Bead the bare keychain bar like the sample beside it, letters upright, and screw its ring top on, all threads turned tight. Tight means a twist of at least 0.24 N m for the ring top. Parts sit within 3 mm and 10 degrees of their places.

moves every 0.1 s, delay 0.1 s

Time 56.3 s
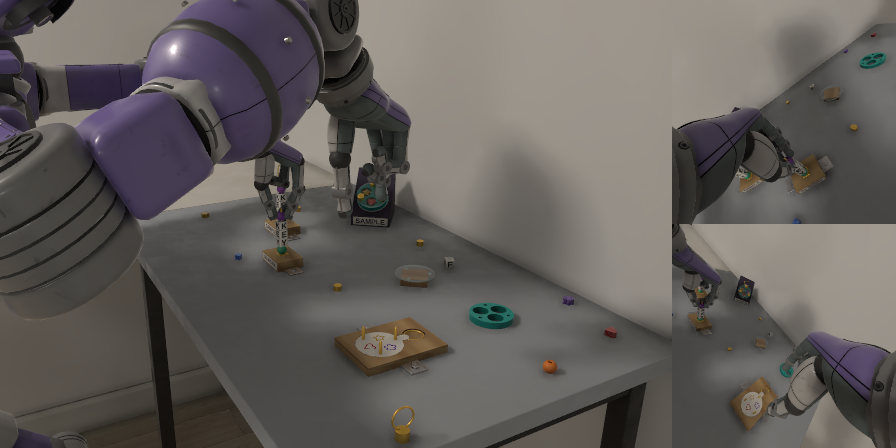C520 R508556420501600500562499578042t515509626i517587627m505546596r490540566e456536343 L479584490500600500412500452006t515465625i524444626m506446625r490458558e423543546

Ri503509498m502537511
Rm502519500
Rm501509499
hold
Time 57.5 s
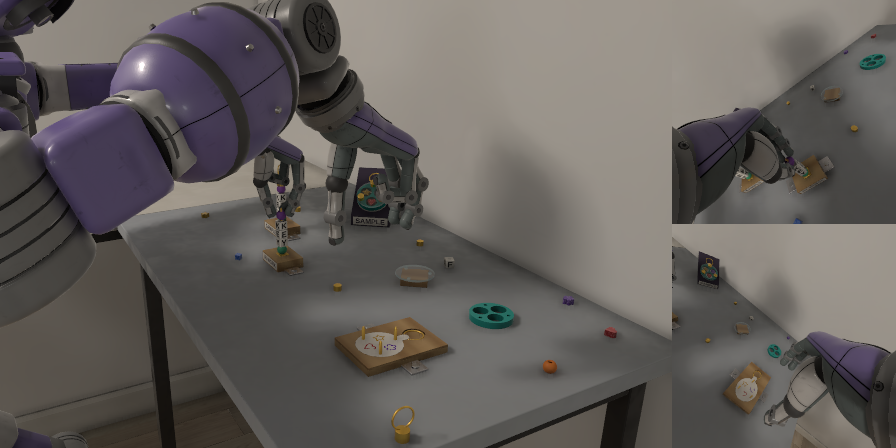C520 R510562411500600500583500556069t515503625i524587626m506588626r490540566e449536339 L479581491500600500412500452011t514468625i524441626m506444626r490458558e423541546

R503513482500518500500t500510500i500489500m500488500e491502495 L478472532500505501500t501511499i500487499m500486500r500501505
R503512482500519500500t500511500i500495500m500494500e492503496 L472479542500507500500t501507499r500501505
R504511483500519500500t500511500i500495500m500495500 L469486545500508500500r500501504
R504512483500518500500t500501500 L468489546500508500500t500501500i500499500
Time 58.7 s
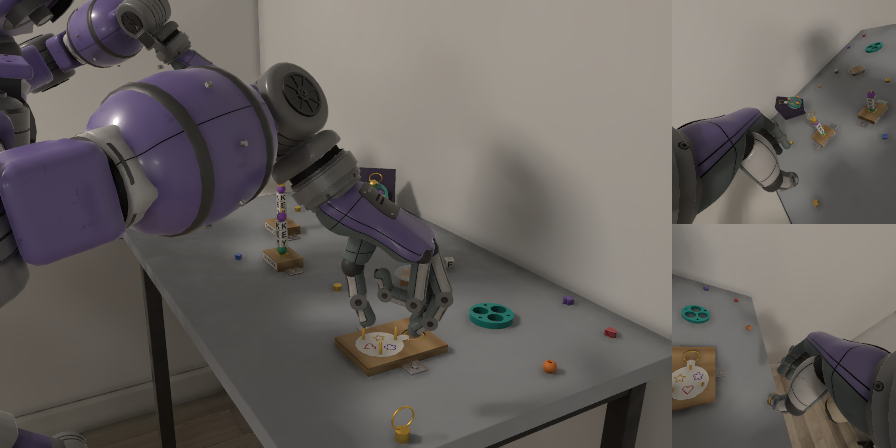C520 R515578389501600500597500476033t515522624i524571625m506571625r490540565e442536335 L445561543500600499402500479036t515479625i524428625m506428625r490460566e357537570

R503517487499518500500 L471490543501507500500
R503518488500518500500 L477492534501506500500
R502520490500518500500 L483495525
R501519494500511500500 L492498512500502501500
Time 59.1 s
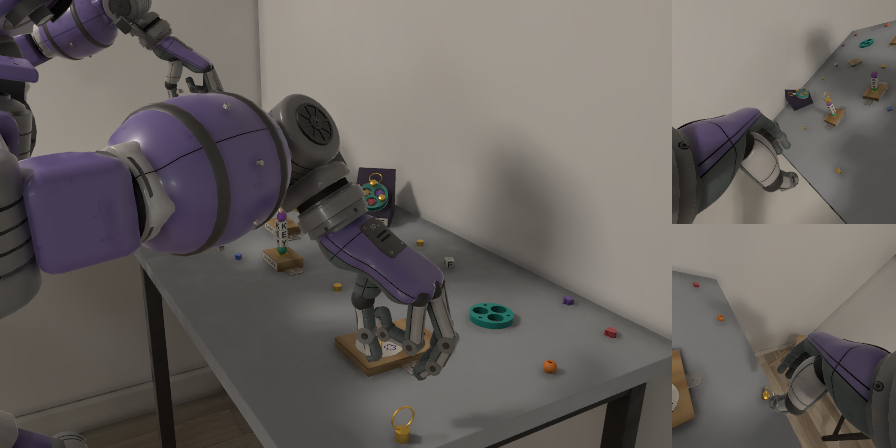C520 R516585383500600500587500451035t515522625i524571625m506572625r490540566e445536337 L433557560501600500401501489036t515479625i524428625m506428625r490460566e340536566

R501519497500505500500
R501511499 L500500500
R500505500
hold
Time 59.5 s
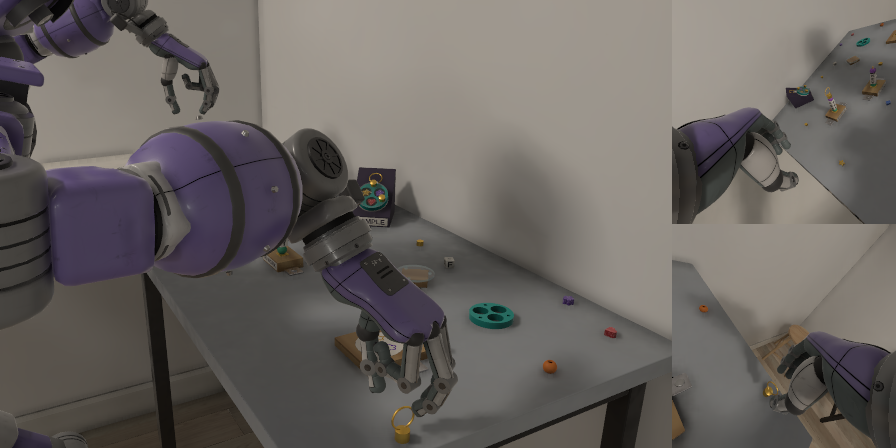C520 R516592381501600500582500442035t515522625i524571625m506572625r490540566e447537337 L431556563500600500400500491036t515479625i524428625m506428625r490460566e338536565

hold
hold
R500507500t500506500i500495500m500495500
R501515500
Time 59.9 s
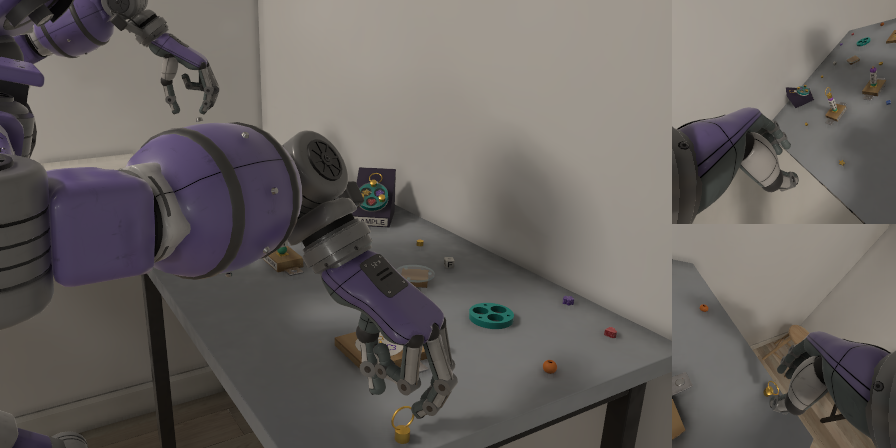C520 R516592381501600500582500443034t515522625i524571625m506572625r490540566e447537337 L431556563500600500400500491036t515479625i524428625m506428625r490460566e338536565

R501520500t500506500i500495500m500495500
R501520500499500501500t500506500i500495500m500495500
R500517500t500505500i500495500m500495500
R500512500t500505500i500494500m500495500
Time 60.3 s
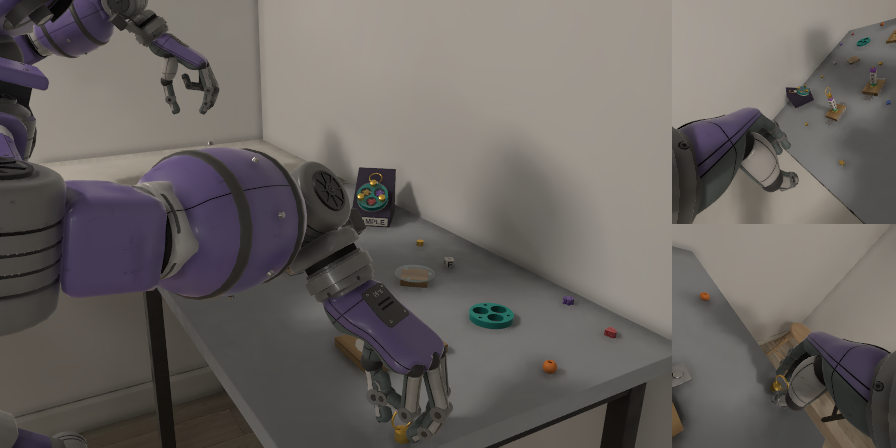C520 R516600381500600499582500442020t515530625i524565626m506565625r490540566e448538338 L431556563500600500400500491036t515479625i524428625m506428625r490460566e338536566

R500506500t500505500i500494500m500495500
Rt499505500i500494500m500495500
Rt500506500i500494500m500495500
Rt500502500i500499500m500495500
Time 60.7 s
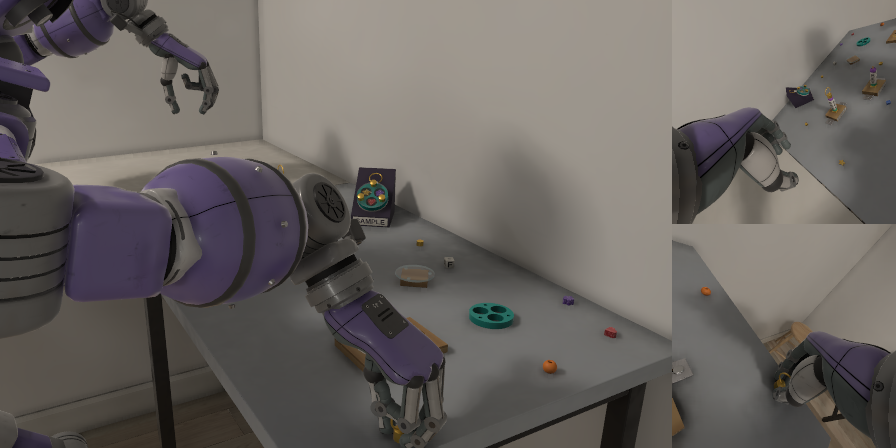C520 R516602382500600499582500442010t515533625i524558626m506559626r490540566e449538339 L431556563500600500400500491036t515479625i524428625m506428625r490460566e338536565

Rt500502499m500494500
Rt500507498i499496499m500498499
Rt501512497i499493498m500498498r500500498
Rt501517495i498491497m500497497r500500497
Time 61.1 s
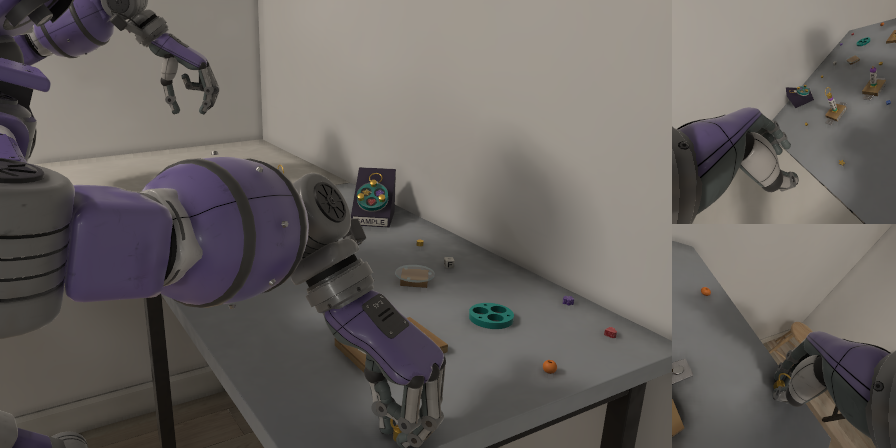C520 R517602381500600499582500442008t515533625i524557626m506556626r490540566e449538339 L431556563500600500400500491036t515479625i524428625m506428625r490460566e338536566

R500500499m500495497
R499491500r500500497
R498480504r500500497
R494471516500497500500
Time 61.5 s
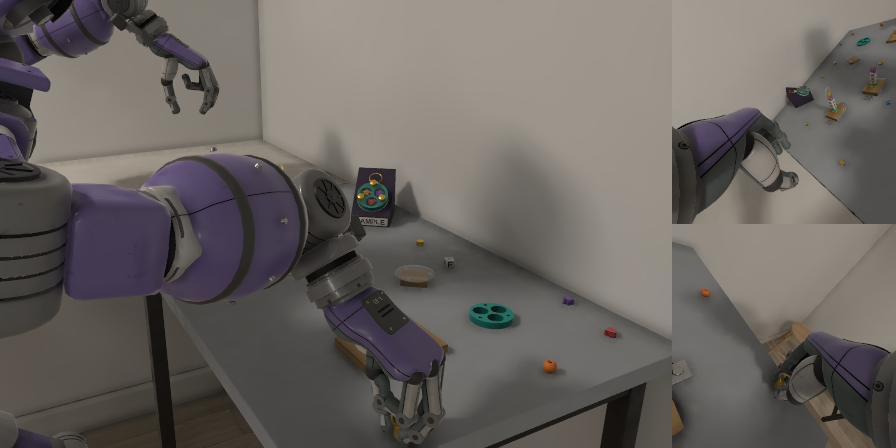C520 R516600382500600499582500442006t514536625i524557626m507556625r490540562e449538338 L431556563500600500400500491036t515479625i524428625m506428625r490460566e338536566

R490470529500493500500r500500497
R486477541500490500500
R483486547500488500500
R482491550500487500500t503514495r500501497
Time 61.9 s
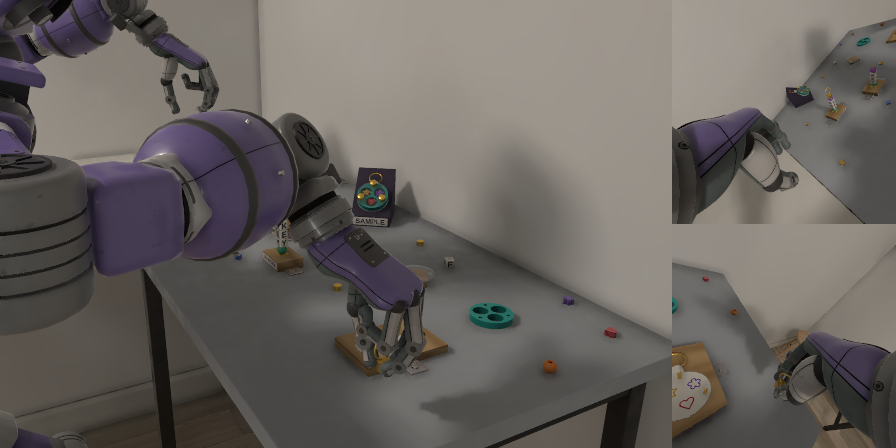C520 R512589395500600499587500452006t514536625i524557626m507556625r490540559e452538340 L431556563500600500400500491036t515479625i524428625m506428625r490460566e338536566

R482492552500487500500
R482493551500488501500e532504525
R482492551500488501500t502514496r500501499
R482491551500487500500
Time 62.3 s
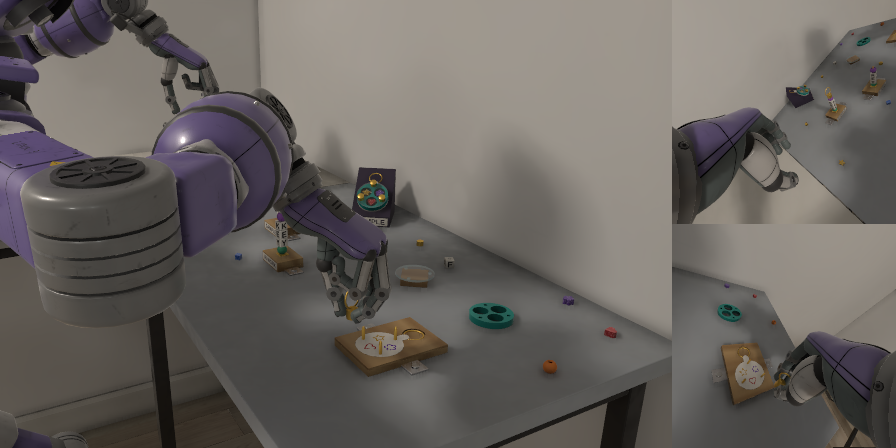C520 R504586416500600499595500468006t515536625i524557626m507556625r490541556e464541349 L431556563500600500400500491036t515479625i524428625m506428625r490460566e338536566

R481493552501487500500
R481492552501487500500
R481492551500487501500e528499545
R482492550500488501500e525493546
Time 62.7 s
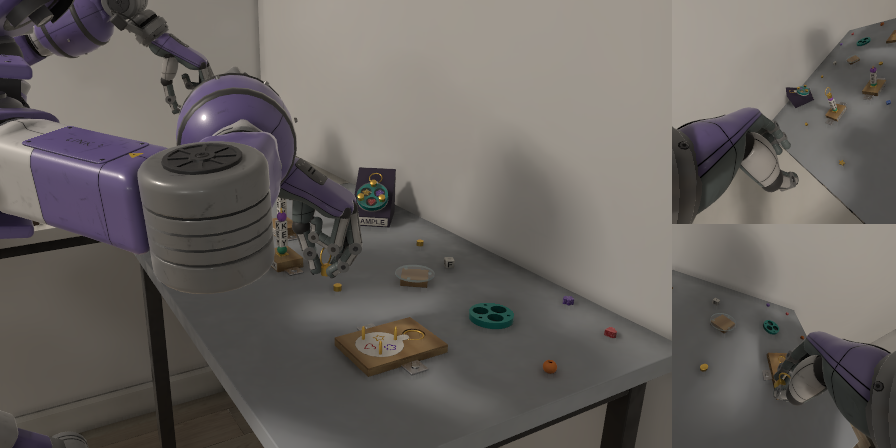C520 R497582438500600499599499487006t515536625i524557626m507556625r490542556e477542364 L431556563500600500400500491036t515479625i524428625m506428625r490460566e338536566

R482492551500488500500e521481548
R481492552501487500500e516471548
R482492551501487500500e512473545
R482492550500488501500e509483548
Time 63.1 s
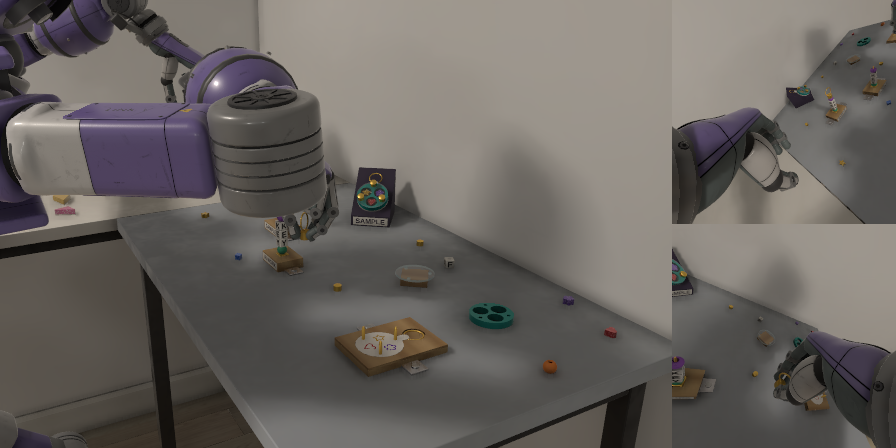C520 R489579460500600499600500505006t515536625i524557626m507556625r490542556e487535384 L431556563500600500400500491036t515479625i524428625m506428625r490460566e338536565

R482492550500488501500
R482493548500488500500
R483495545501488500500
R487499535501491500500
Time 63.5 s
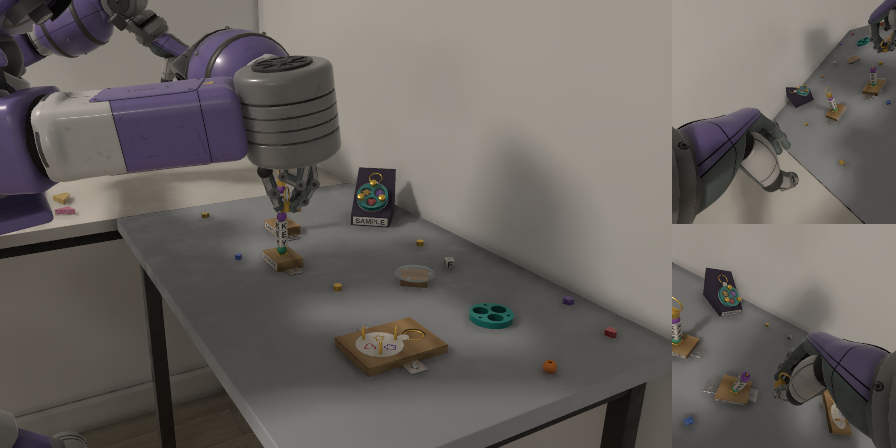C520 R482576480500600499597500522006t515536625i524557626m507556625r490542556e490530405 L431556563500600500400500491036t515479625i524428625m506428625r490460566e338536565

R492504521501495500500e499499518
R497504509
R499501503501499500500
hold
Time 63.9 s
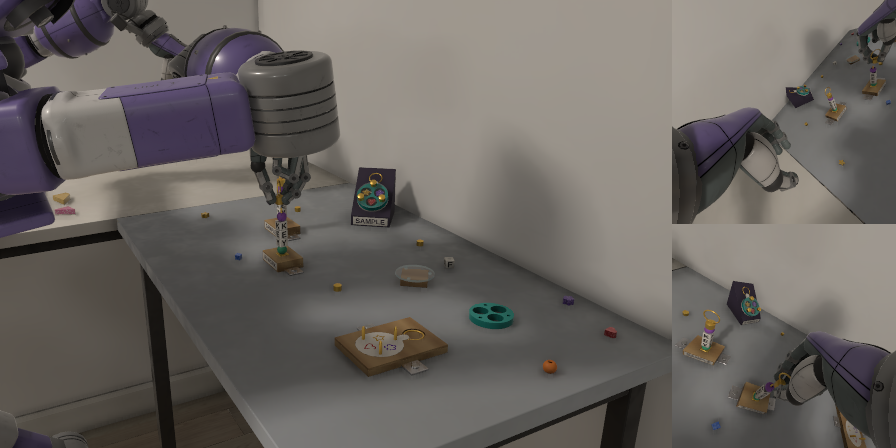C520 R479577489500600499596500529006t515536625i524557626m507556625r490542556e489530414 L431556563500600500400500491036t515479625i524428625m506428625r490460566e338536566

hold
hold
R501502502
R502504505
R502505504
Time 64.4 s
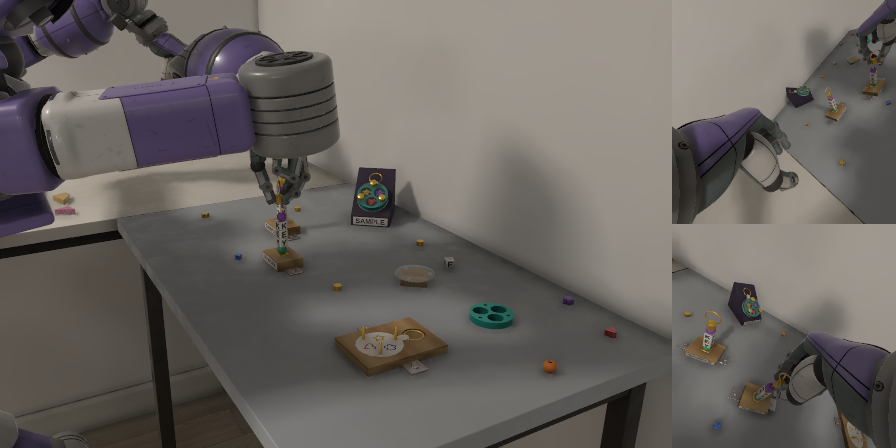C520 R479577489500600500596500529006t515536625i524557626m507556625r490542556e489530414 L431556563500600500400500491036t515479625i524428625m506428625r490460566e338536566

R501505502
R501506500
R500506500
R500504500
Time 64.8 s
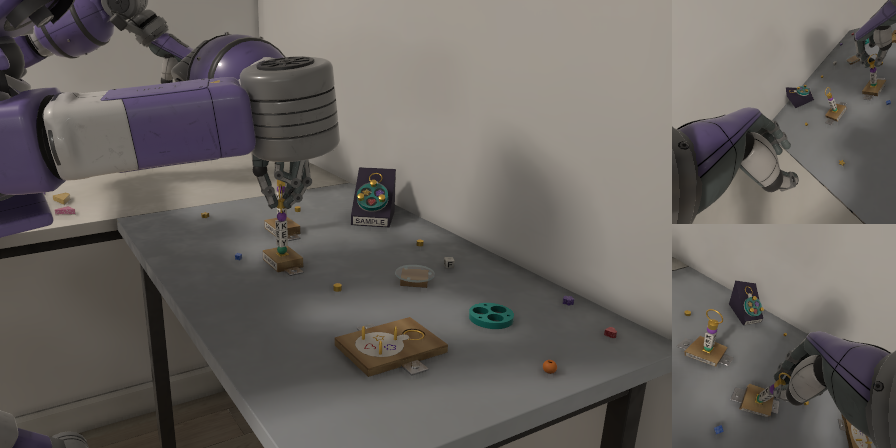C520 R480579490500600500596500529006t515536625i524557626m507556625r490542556e489531415 L431556563500600500400500491036t515479625i524428625m506428625r490460566e338536566

R500502500
hold
hold
hold
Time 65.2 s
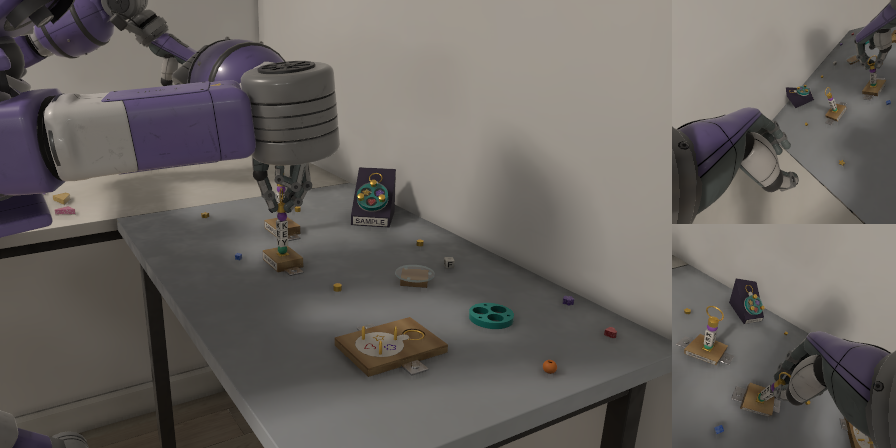C520 R480581490500600500596500529006t515536625i524557626m507556625r490542556e490532415 L431556563500600500400500491036t515479625i524428625m506428625r490460566e338536566

R500500500500507500500
R500501501500515500500e497490515
R499501501500526500500e493475526
R500500501499535500500e487463533
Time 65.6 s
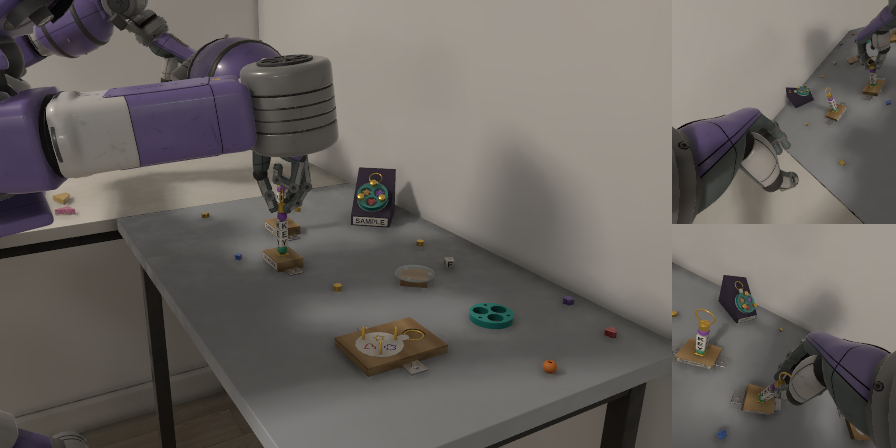C520 R480581490500600500599500515006t514536625i524557626m507556625r490542556e489531418 L431556563500600500400500491036t515479625i524428625m506428625r490460566e338536566

R500500501499541500500e482461537
R500500501500543499500e479465536
R501500500500544499500e480476533
R501500500500544500500t505514496r500501500e482484528
